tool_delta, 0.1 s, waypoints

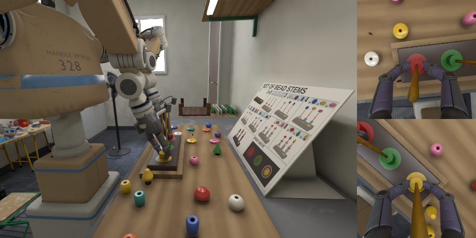R -55 237 484, 28 94 21, 60 0 -80, 21, tips 0 -20 146, 0 18 146. L -44 236 657, 35 93 -4, -14 1 -99, 21, tips 0 20 146, 0 -18 146. Base. Camera 300, -1 25 97, 100 2 0

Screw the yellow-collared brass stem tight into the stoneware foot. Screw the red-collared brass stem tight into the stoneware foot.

R500499500488501530485t500518493i500472486 L500500499488500530486t500479490i500526487 B500500500
